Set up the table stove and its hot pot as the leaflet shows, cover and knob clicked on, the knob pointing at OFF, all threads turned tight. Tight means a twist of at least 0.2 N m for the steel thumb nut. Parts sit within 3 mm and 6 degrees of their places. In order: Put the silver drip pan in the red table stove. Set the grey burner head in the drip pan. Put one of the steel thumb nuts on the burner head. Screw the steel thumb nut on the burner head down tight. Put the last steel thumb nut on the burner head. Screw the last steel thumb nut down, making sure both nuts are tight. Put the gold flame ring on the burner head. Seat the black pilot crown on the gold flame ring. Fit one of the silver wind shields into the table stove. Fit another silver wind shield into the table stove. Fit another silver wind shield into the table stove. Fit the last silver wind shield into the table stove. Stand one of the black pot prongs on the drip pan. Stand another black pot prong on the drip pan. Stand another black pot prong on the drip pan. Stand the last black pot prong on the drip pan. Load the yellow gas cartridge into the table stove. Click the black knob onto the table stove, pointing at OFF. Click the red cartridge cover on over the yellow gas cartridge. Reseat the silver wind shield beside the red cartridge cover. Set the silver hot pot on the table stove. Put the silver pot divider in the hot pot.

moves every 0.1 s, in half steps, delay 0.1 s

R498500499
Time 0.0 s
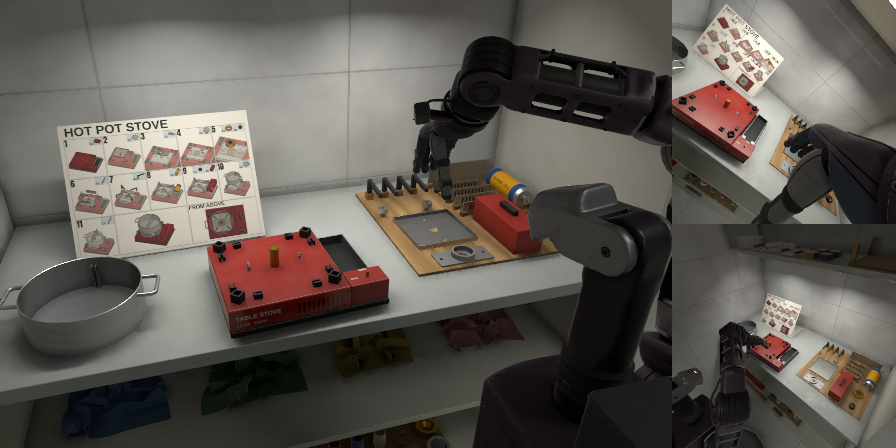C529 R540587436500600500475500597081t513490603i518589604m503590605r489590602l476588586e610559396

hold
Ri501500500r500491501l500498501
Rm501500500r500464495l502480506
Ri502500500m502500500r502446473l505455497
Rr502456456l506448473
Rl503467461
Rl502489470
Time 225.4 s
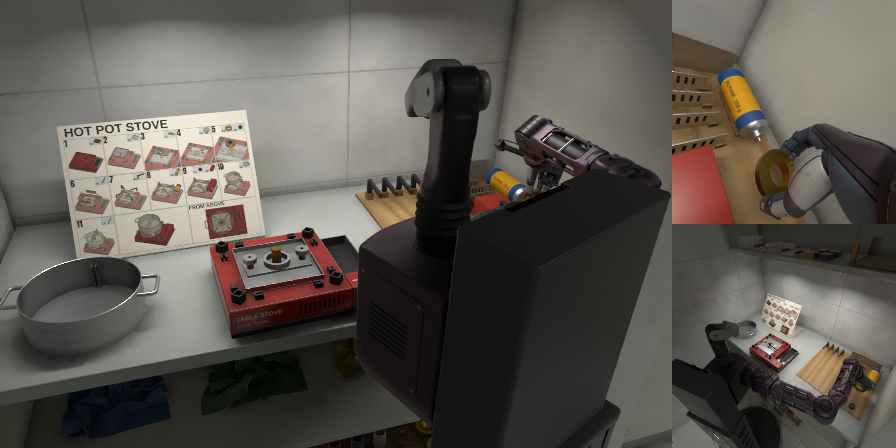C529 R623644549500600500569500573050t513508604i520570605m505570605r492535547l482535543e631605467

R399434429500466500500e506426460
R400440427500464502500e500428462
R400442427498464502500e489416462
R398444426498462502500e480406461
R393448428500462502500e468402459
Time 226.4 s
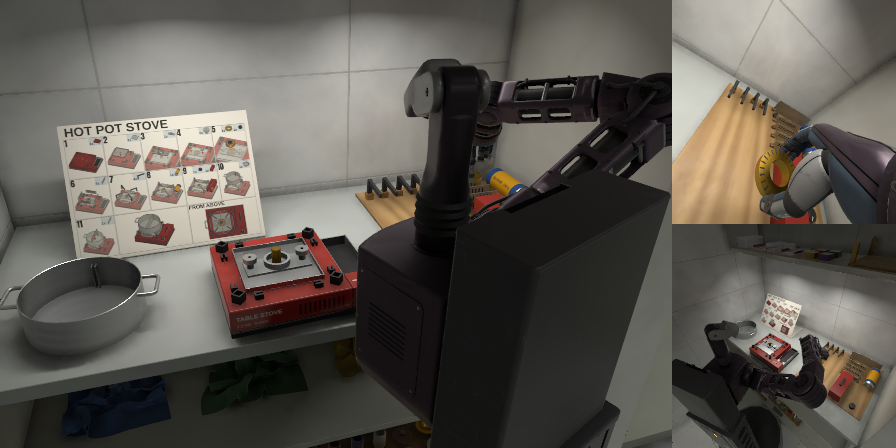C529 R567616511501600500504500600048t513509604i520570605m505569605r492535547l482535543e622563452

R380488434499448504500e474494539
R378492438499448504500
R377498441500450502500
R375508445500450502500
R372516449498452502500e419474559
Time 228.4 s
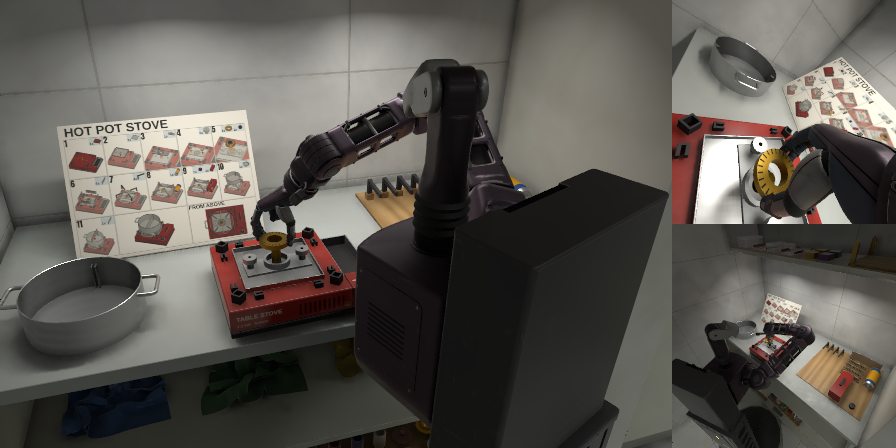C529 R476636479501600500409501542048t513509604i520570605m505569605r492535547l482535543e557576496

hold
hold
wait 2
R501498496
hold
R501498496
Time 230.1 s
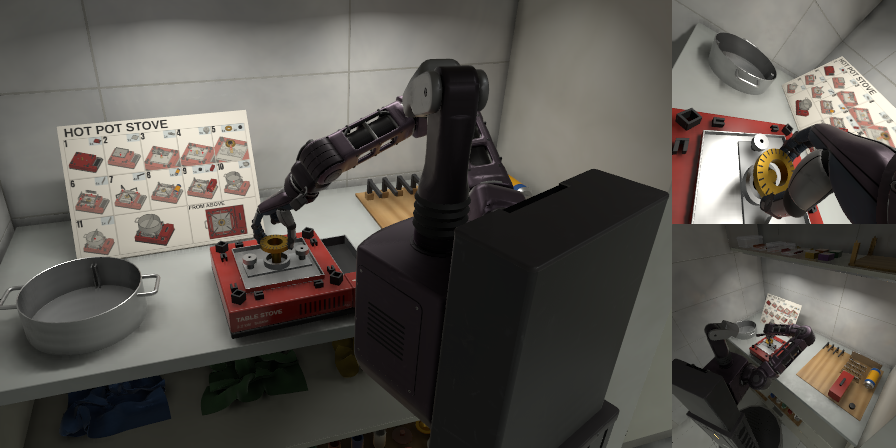C529 R476639480501600502409500542048t513509604i520570605m505569605r492535547l482535543e557578497

R500524498e495520507
R500522498e497520508
R500518498
R498510498
hold
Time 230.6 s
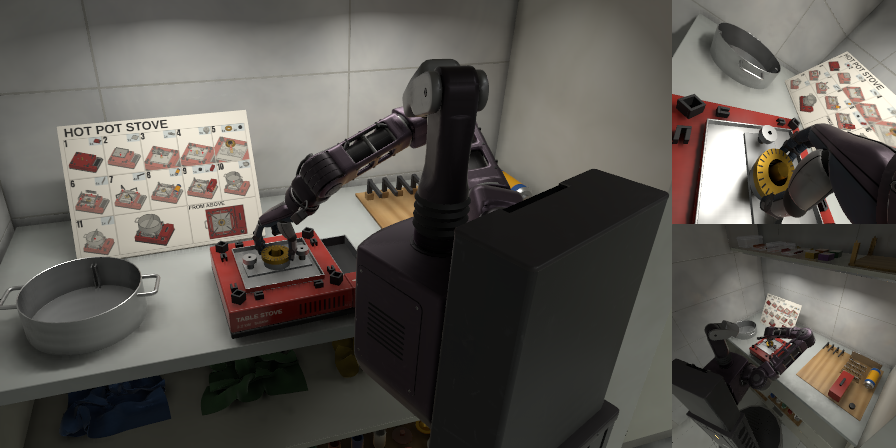C529 R476645480501600503409500542048t513509604i520570605m505569605r492535547l482535543e555583499

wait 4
Rt500509499i500495500m500496499
Rt501500500i500499500m500499500
Rt500498500i500502500m500502500
Rt500496500i500504500m500504500
R501500496t500491500i500510500m500511500r500500501l500500501
Rt500491500i500508500r500498503l500499503
R500500498t500495500m501506500r500499505
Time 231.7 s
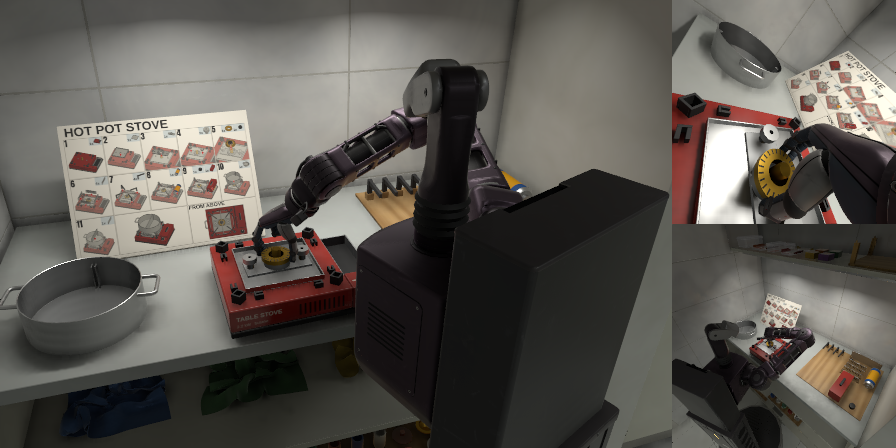C529 R476646480501600503409500542063t512502604i520578606m504577606r492535548l482535543e555583499

Rl501499504
Rr500500502l500500503
Rr500500502
hold
Rr500500502l500500501
Rr500500502
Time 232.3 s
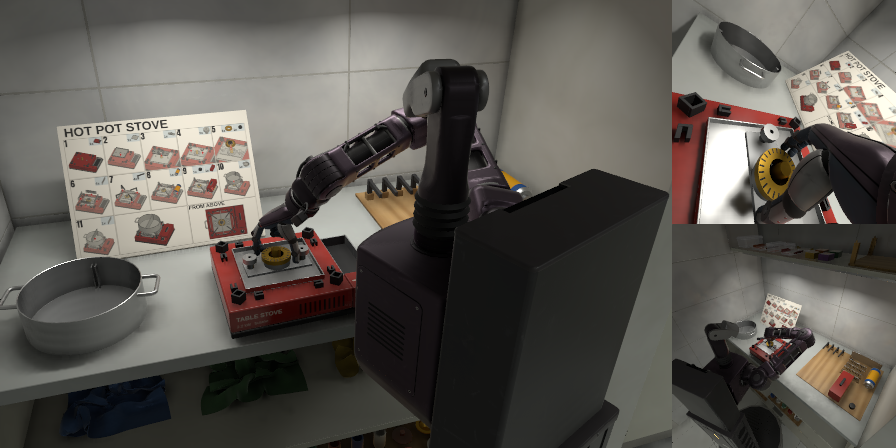C529 R476646480501600503409500542069t512499604i520580605m505580605r492534554l481534549e555583499

Rr500500502l501499502
hold
R498492498t500512500i500489500m500489500
R498478498m500488500
R512460500500498500500t500512500i500489500m500488500e522466489
R538446502500496500500t500501500i500501500m500499500e553452484
R570436506500492500500t501509500i499496500m500495499r500500499l500500499e591462485
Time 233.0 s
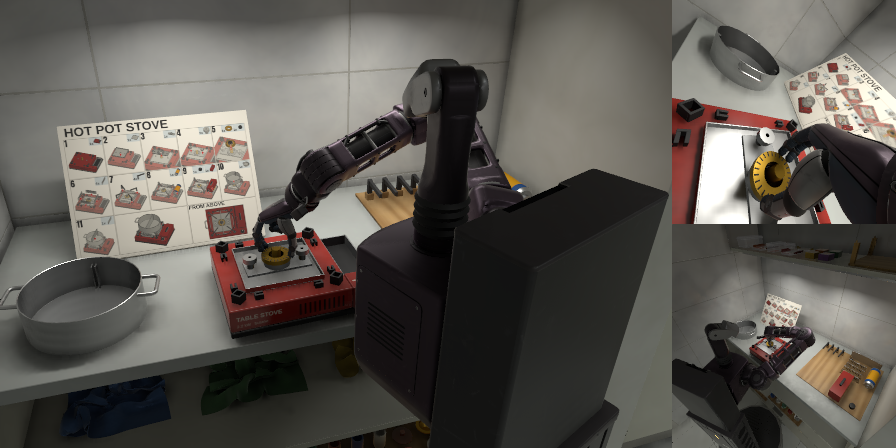C529 R478640480501600503409500541045t512510605i520569606m505568606r492534555l482533550e561577497

R596432510500490498500t500501500i500498500m500498500r499500500e621484486
R609430512500490498500t501508499i500494499m500494499r500500499e638502482
R613430513500490500500t500501500i500499500m500499500r500500501e639520476
R615434513t500499500i500499500l500500501
R619442514498502498500
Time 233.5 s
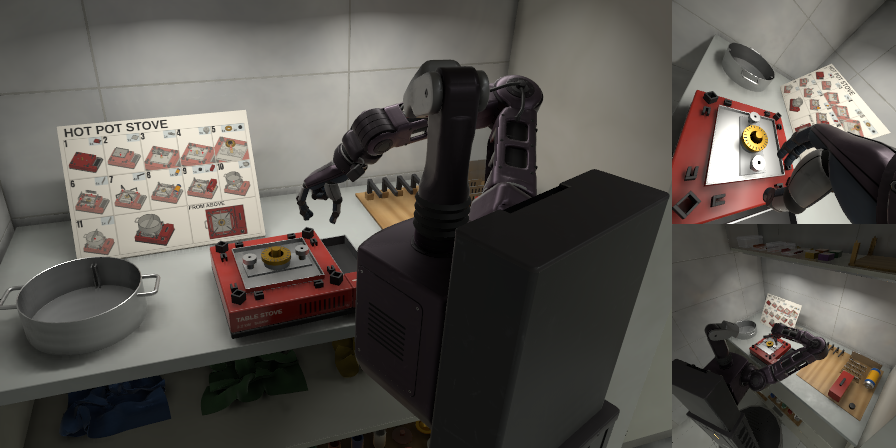C529 R504623484500600503406499534036t513516604i520566605m505564605r492534555l482533549e594579492

R621452514498510498500
R625460514498520498500
R605472511500524498500e577558459
R570486508501520496500e549536471
R540494504501514496500e523520483
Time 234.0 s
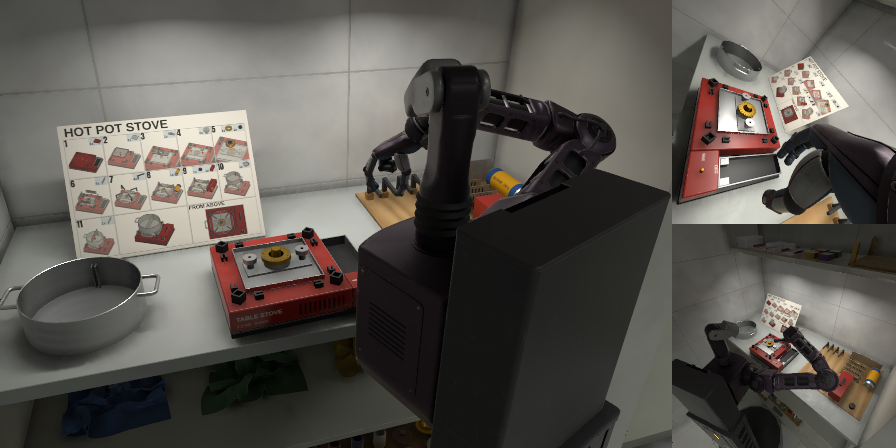C529 R531613487499600502410498544039t513513604i520565605m505565605r492534556l482533550e616591483

R530498504499514496500e523512483
R530498504498514498500e524506477
R530496504500512498500e528500472
R530496502500512498500e527498470
R530496502500512498500e527498468
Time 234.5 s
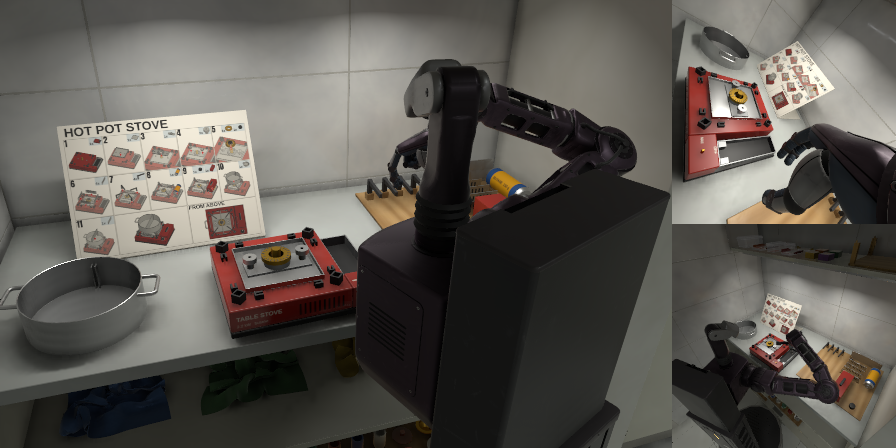C529 R541612488501600502417500555039t513513604i520565605m505565605r492534556l482533550e623594476

R534498503500514500500e528500462
R544498506500518500500e536500451
R552498506500522500500e540494435
R556498506500526500500e541476415
R558498506500526500500e537466402
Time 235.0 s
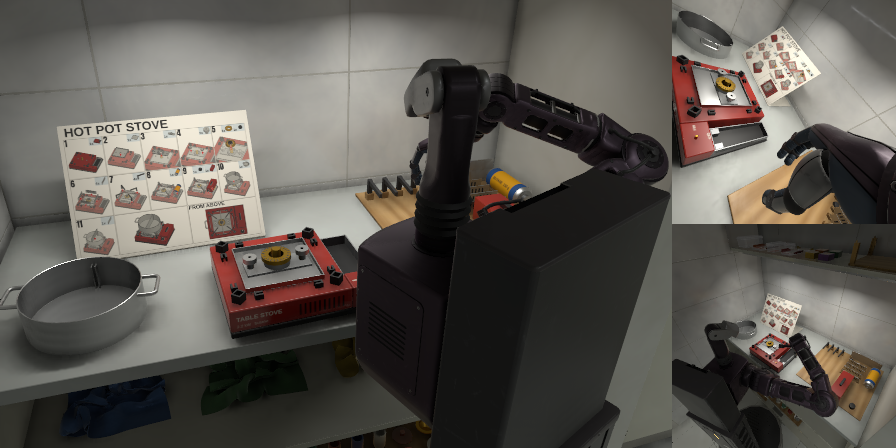C529 R553611490501600501427500568039t513513604i520565605m505565605r492534556l482533550e632592461

R572500509500534498500e534456378
R595502512500548498500e525456358
R605506513500558500500e515470369
R601512513502560500500
R587520513500560498500e504498430
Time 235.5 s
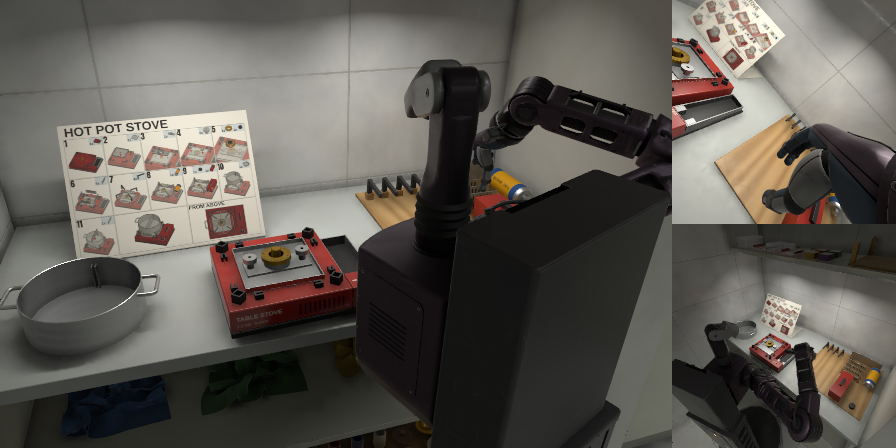C529 R576612493500600501458500591039t513513604i520565605m505565605r492534556l482533550e638584430

R579526512500560498500e499500449
R569528512500560498500e495492463
R565532510500562498500e492484471
R561532509500560498500e490480482
R559532511500560498500e489472490
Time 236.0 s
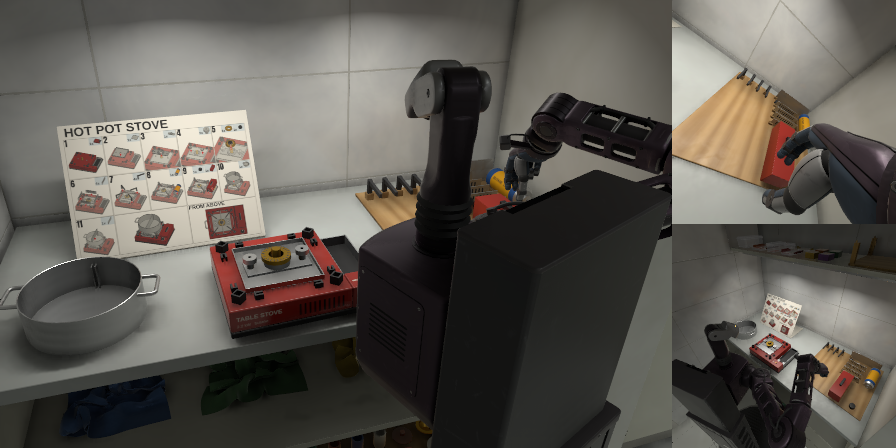C529 R596620495500600500511500599039t513513604i520565605m505565605r492534556l482533550e637582420

R559534511500560498500e486466500
R561534511500560498500
R561532511500560498500
R557532510500558498500e484466526
R549528509502550498500e482464528
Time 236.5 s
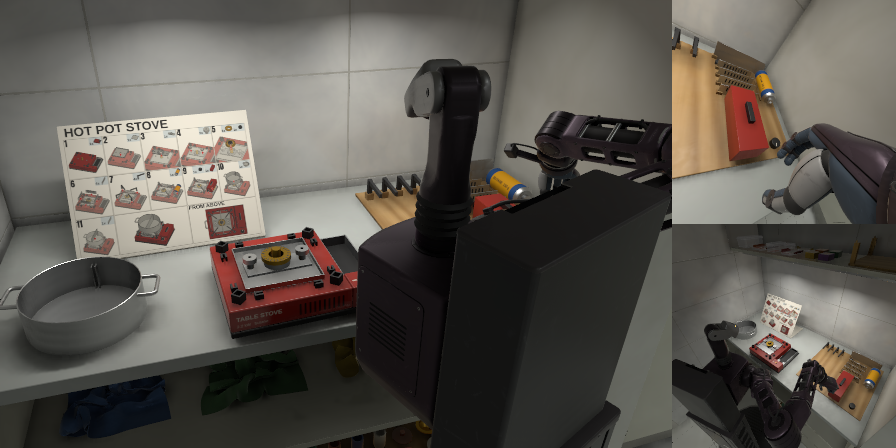C529 R612629497500600499560501580039t513513604i520565605m505565605r492534556l482533550e634574422

R541522508502542498500e482468528
R527516506500530498500e486476524
R518512505500520498500e487480520
R508504503500510498500e492486513
R500500500
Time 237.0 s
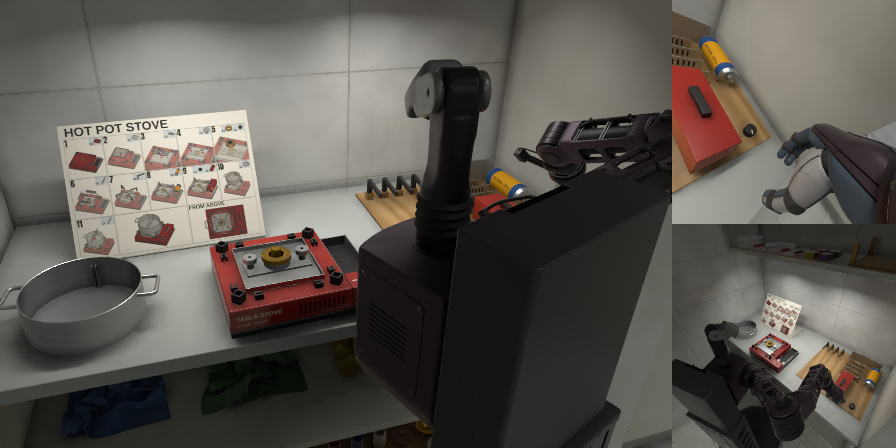C529 R621634499501600500581500559039t513513604i520565605m505565605r492534556l482533550e630568426

hold
R496500499500500500500
hold
B499499503
B497497510
B493495520
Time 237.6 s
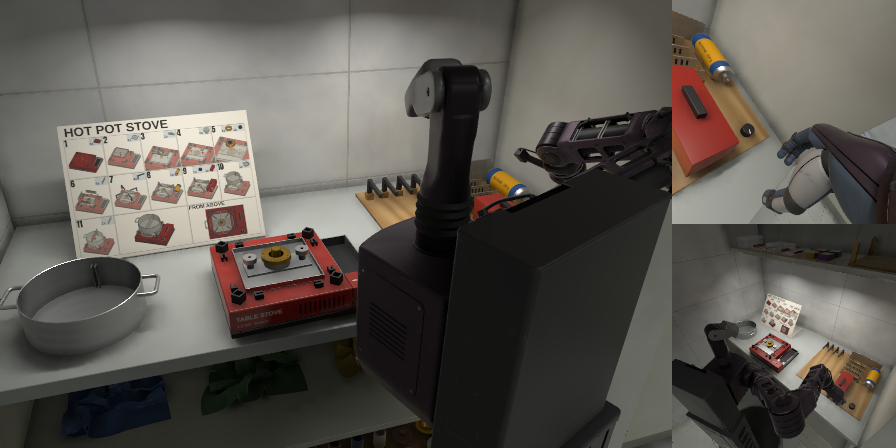C529 R621633499501600500581499559039t513513604i520565605m505565605r492534556l482533550e630568427

B490492530
B487489539
B485487547
B483485555
B480482563
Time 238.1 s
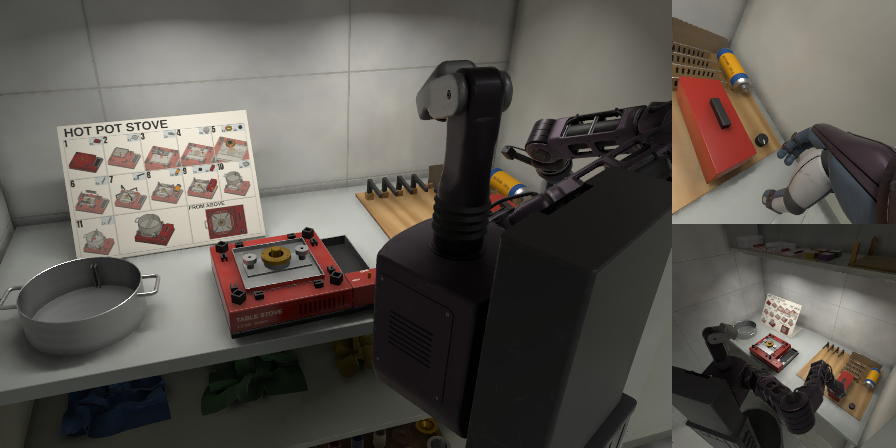C529 R613634507501600500572499569039t513513604i520565605m505565605r492534556l482533550e633568439

B478480568
B477479573
B476477578
B475477581
B474476584
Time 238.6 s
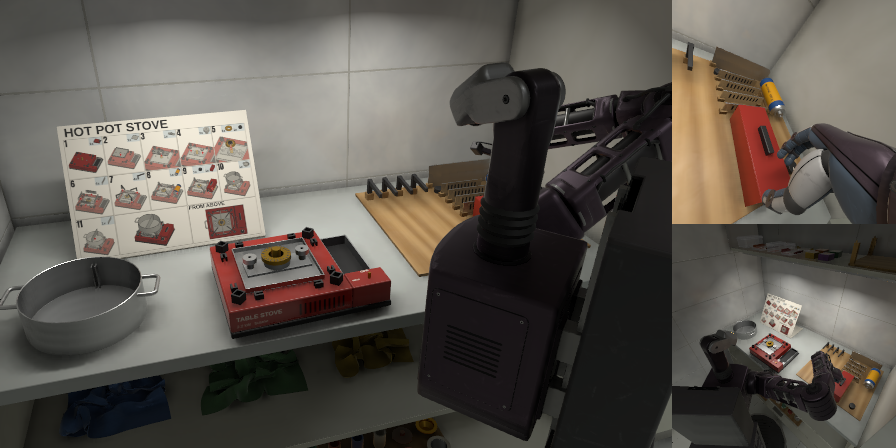C529 R596633520501600500552499586039t513513604i520565605m505565605r492534556l482533550e632568459

B474476583
B474475584
B474476582
R497500500 B475477580
B477479574
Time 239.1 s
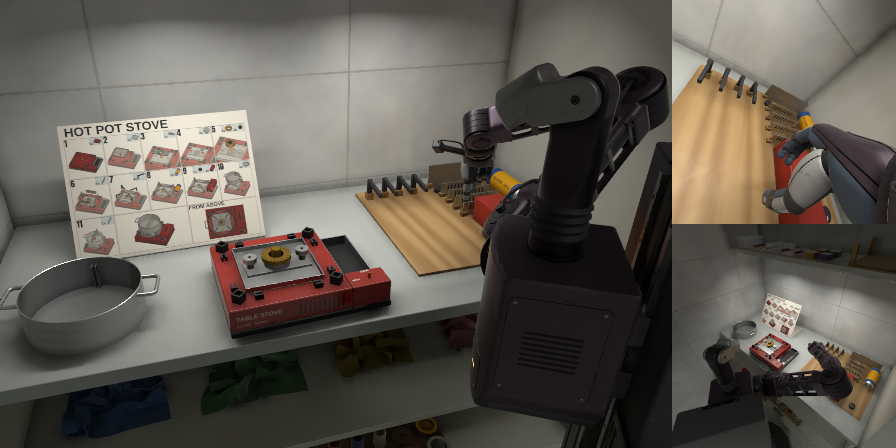C529 R575634527501600500526499597039t513513604i520565605m505565605r492534556l482533550e627568477

B479480569
B480482563
B482484558
B484486549
B487488541
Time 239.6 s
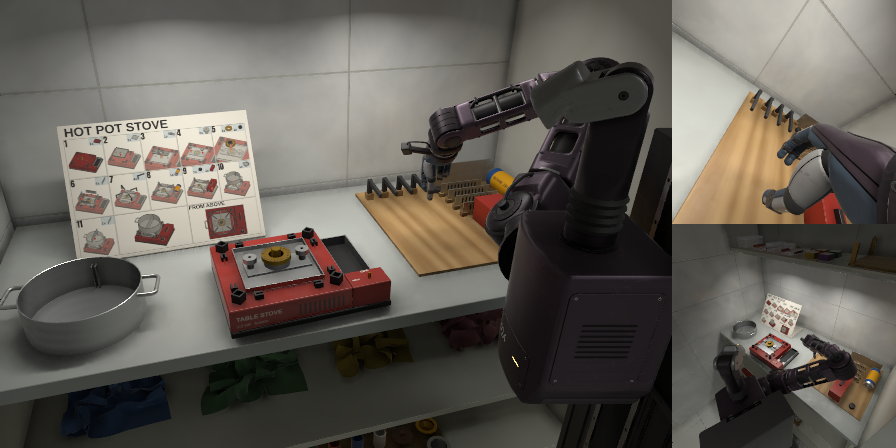C529 R553634529500600501500499600039t513513604i520565605m505565605r492534556l482533550e616568495

B490492531
B493494522
B496497512
hold
hold
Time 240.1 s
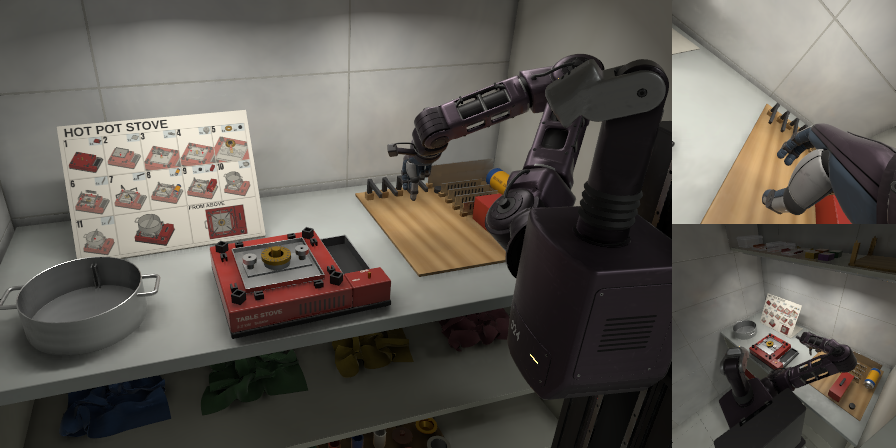C529 R546634528500600501491499600039t513513604i520565605m505565605r492534556l482533550e613568499

hold
hold
E499500
E484500
E456498
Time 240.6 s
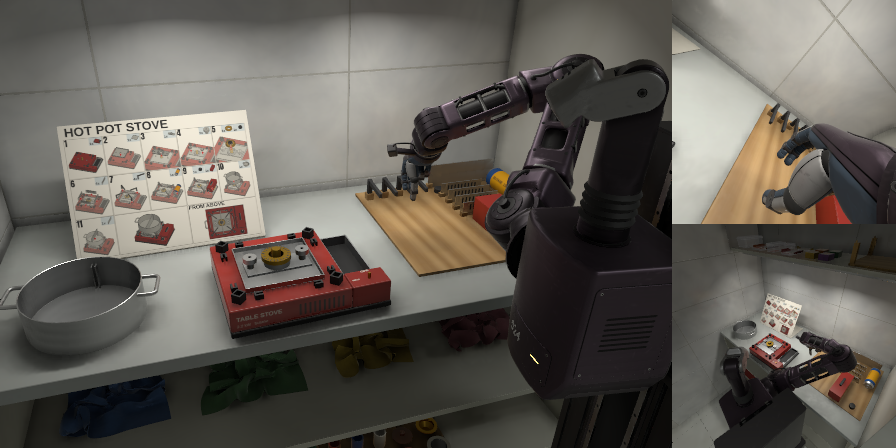C529 R546634528500600501491499600039t513513604i520565605m505565605r492534556l482533550e613568499

E421496
E393494
E378494
E381494
E402495
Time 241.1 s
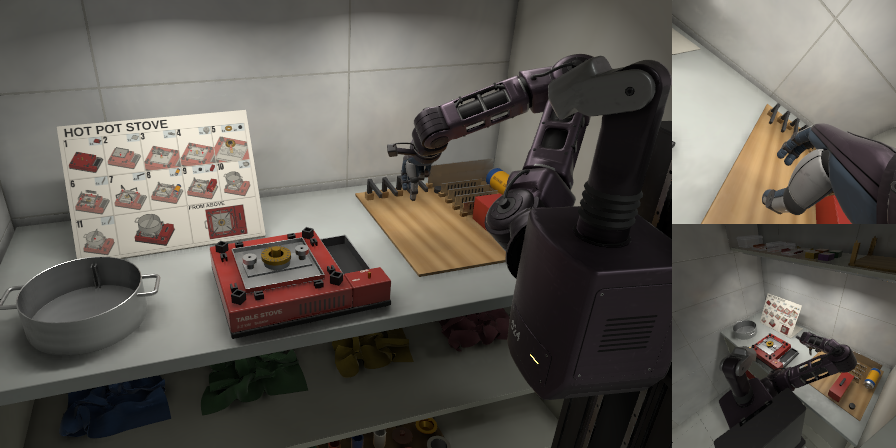C529 R546634528500600501491499600039t513513604i520565605m505565605r492534556l482533550e613568499

E437496
hold
hold
hold
hold
